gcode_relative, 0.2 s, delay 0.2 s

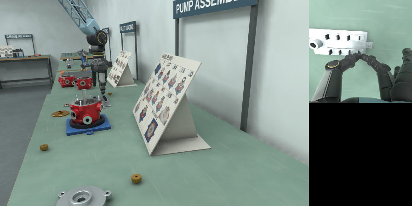R 699 201 55, 1 0 -100, 9 100 0, 1, tips 0 -15 176, 30 118 162, 0 10 178, -30 118 163. Base. Camera 437 -1063 338, 40 87 -28, 90 -42 -2

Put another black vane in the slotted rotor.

G91 G1 X-1.4 Y-3.7 Z9.9 A0.0 B0.0 C0.0 S0.0
M100 (thumb) 0.0 2.0 -1.1
M100 (index) 0.0 -2.7 2.6
M100 (ring) 0.0 -2.5 1.6
